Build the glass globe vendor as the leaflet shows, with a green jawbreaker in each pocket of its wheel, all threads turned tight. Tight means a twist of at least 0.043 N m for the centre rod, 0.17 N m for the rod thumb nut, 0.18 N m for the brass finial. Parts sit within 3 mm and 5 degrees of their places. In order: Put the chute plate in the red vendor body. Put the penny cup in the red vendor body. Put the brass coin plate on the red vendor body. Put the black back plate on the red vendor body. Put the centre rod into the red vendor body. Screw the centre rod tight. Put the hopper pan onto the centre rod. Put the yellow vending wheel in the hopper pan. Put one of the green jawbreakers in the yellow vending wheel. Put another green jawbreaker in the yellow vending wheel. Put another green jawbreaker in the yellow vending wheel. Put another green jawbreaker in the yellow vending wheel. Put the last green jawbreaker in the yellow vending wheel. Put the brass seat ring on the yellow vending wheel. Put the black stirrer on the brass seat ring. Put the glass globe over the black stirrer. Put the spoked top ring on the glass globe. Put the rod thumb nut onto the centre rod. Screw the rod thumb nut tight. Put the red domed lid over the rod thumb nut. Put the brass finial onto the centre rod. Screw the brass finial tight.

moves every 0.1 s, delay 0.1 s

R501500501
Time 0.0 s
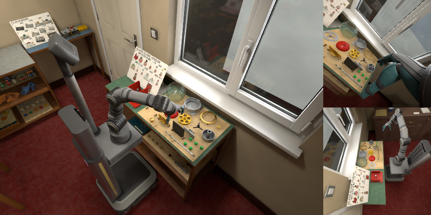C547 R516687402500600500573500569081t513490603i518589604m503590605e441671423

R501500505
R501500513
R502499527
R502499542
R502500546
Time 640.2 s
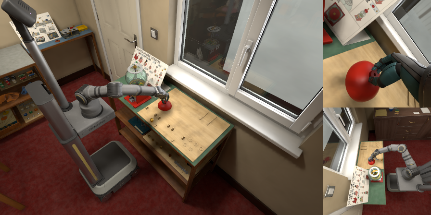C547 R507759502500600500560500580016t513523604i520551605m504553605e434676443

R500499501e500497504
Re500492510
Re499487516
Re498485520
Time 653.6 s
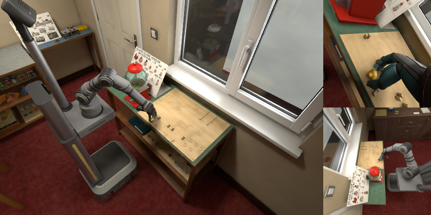C547 R481771467491598482544520588039t512514605i520565605m505565605e426660450

hold
hold
Rt501504500i500497500m500497500
Rt501506500i500495500m500495500
hold
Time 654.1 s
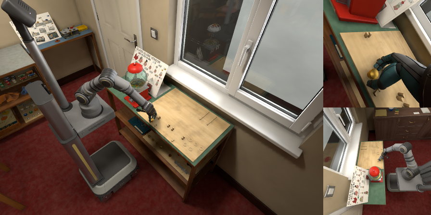C547 R482771466491598482544520588036t512516605i520564605m505564605e426661450

Rt500505500i500495500m500495500
Rt500504500i500495500m500495500
R500500501t500504500i500495500m500495500
Rt500499500i500495500m500495500
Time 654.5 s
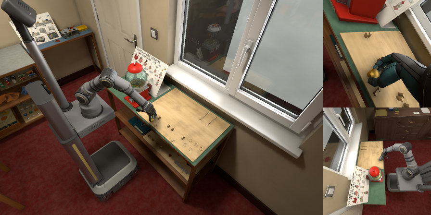C547 R482771466491598482544520588025t513520605i520558605m505557605e426661450

Rt500503499i500499499m500499499
Rt501510498i500497499m500498499
Rt501516496i499496499m500497498
Ri499495499m500495498
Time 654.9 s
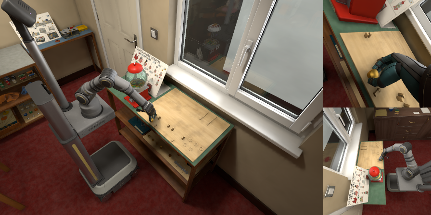C547 R482771467491598482544520588023t513521605i520557605m505556605e426661450

R500498500t501514496i499493498m500494498
R500494500m500493498
R500488500
R500482500
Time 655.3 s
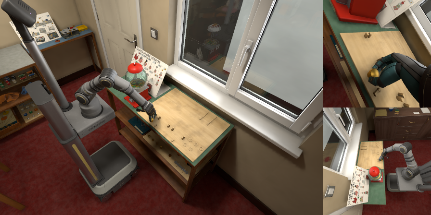C547 R482770467491598482544520588021t513523604i520557605m505557605e425660451

R500481500
R501484500
R500490501
hold
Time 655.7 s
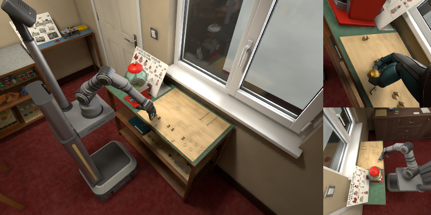C547 R481765467491598482544520588021t513523604i520557605m505556605e423657452

hold
R500499500
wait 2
R499493504
R498486509500499500500
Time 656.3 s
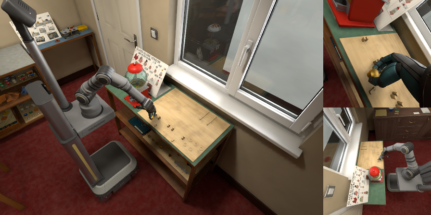C547 R481764467491598482544520588021t513523604i520557605m505556605e423656452

R497473518500496500500
R496461527500493500500
R496451533501491500500
R497446538501489501500
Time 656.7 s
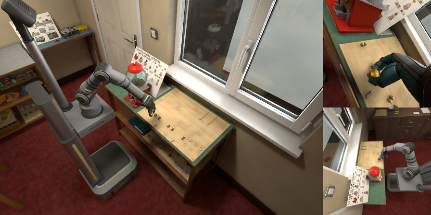C547 R481756472492598481540520589021t513523604i520557605m505556605e417651456

R498444539501487501500
R498444540501485501500
R496444540501483501500
R494443540501482500500
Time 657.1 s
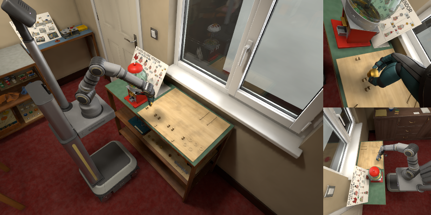C547 R480738485494598481526519594021t513523604i520557605m505556605e411647461

R492443539501481500500
R490443538501480500500
R487444538501478501500
R485444537501477501500
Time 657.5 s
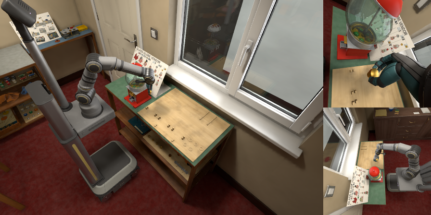C547 R477720497499598481506519598021t513523604i520557605m505556605e407644464

R482445537501476501500
R480445536501475501500
R477446536501474501500t502512497m500493497
R475447536501473501500
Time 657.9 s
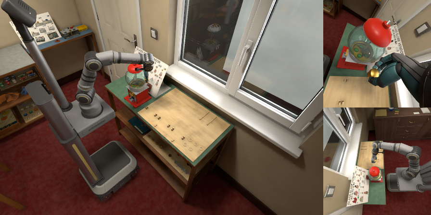C547 R472703509503598482480518596021t513523604i520557605m505556605e406644467

R471449536501473500500
R468452536501472500500
R465456537501473501500
R463462536501475501500
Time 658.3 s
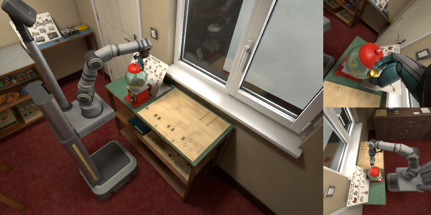C547 R462685522508599485449517584021t514522604i520557605m505556605e407645470

R466475532501480501500
R472487525501485501500
R482498516
R491504509
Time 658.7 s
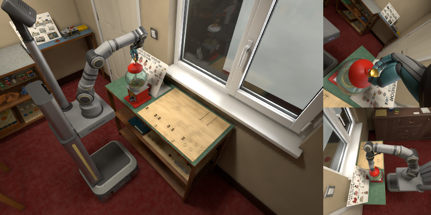C547 R452679531510599488434516573021t514522604i520557605m505556605e406645474

R497505504500498500500
hold
hold
hold
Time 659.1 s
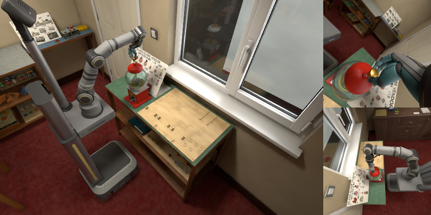C547 R451680532510599488432516572021t514522604i520557605m505556605e406645474

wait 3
R500500499501500500500
R500502499
R500504499502500501500
R501505499502500501500
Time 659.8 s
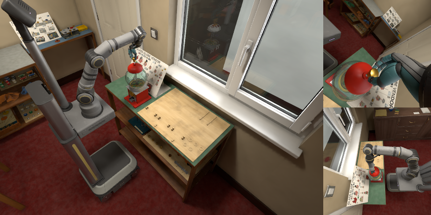C547 R451681532510599489432515572021t514522604i520557605m505556605e406645473

R501507499
R501508499
R500507500t500513497
R500505500
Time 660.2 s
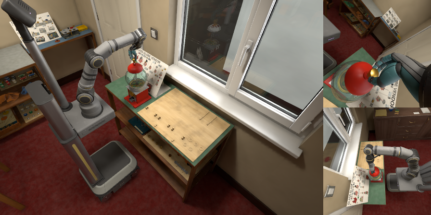C547 R451683532509599490432513572021t514522604i520557605m505556605e405644473

R501503500
hold
hold
hold
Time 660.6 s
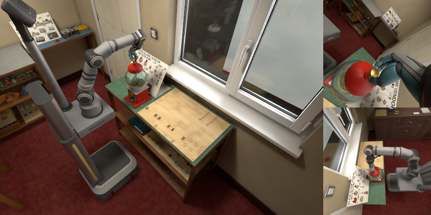C547 R451684532510599490432514572021t513523604i520557605m505556605e405644473

hold
R501500499500524500500
R501500499500547500500
R502500499500566500500t501513496i499492498
R502500499501574500500
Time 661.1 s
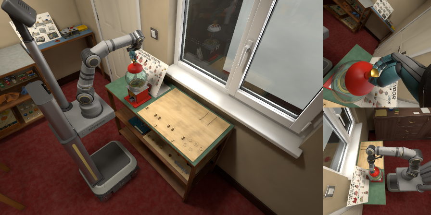C547 R451684532504599486473515595021t512523604i521557605m506557605e397641471

R502500499501577500500
R502500498501578499500
R502500498501578499500
R502500498501578499500t503513496i498492498m499492497
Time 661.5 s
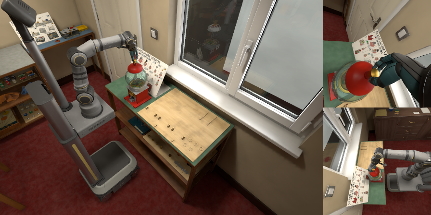C547 R451684532494599486545515588021t512523604i521557605m506557605e382638468

R501500498501578499500
R501500498501578499500
R501500498500578498500
R501500498500578498500
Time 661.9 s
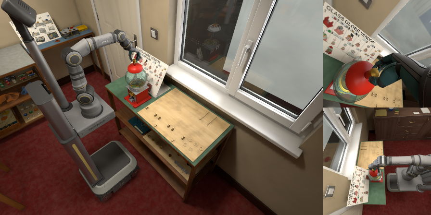C547 R451684532485599496596516525021t513524604i520557605m505557605e379638468

R501500499499578498500
R501500499500578498500e555509519
R500500499499579498500
R500500499499575498500
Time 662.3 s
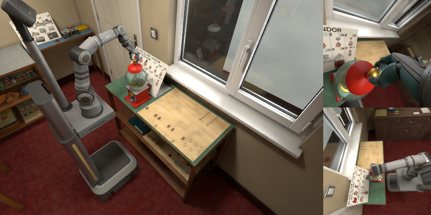C547 R451684532488599509576515437021t513523604i520557605m505556604e393640473

R500500499499555499500
R500500499498532499500
hold
hold
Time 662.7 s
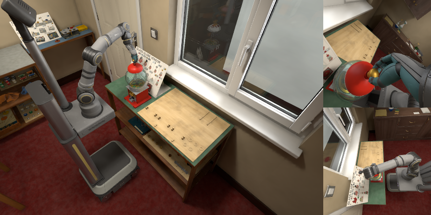C547 R451684532493599511548513413021t513523604i520557605m505556604e402644479

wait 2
Rt502510498i499494499m500495499
Rt501504500i500498500m500498500
Rt500499500i500501500m500501500
Rt500499500
Rt500499500i500502500m500502500
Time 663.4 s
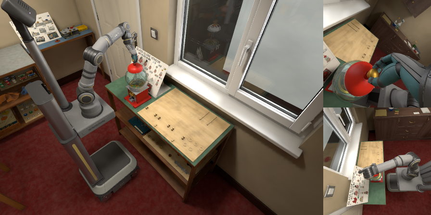C547 R451684532493599511547513413024t513520604i520558605m505557605e403644479

Rt500498500i500503500m500503500
Rt500497500i500504500m500504500
hold
R501500500t500498500m500502500
Rt500498500m500502500
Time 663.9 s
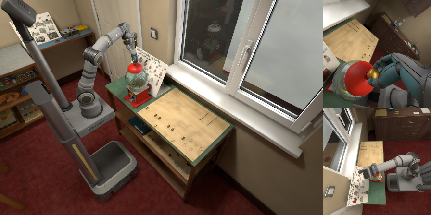C547 R451684532493599511547513413031t512517604i520562605m505561605e403644479

R501500500500496500500m501501500
R501500500500477500500m501501500
R501499500500454499500
R501499500499436498500
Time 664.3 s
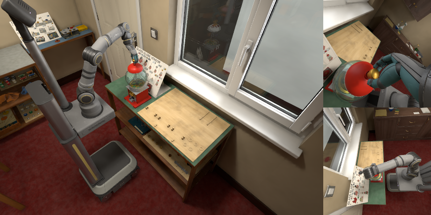C547 R451684532491599510563513424033t512516604i520562605m505562605e399642477

R500499500499427497500
R500500500499424497500
R501499500499423496500
R502498499501423495500
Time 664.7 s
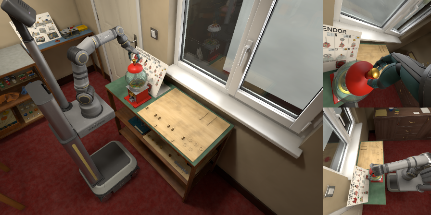C547 R450685532488599500599512494033t512516604i520562605m506562605e381638470

R502497499502423495500
R503497499504423496500
R503497499504423496500
R503498500505423497500
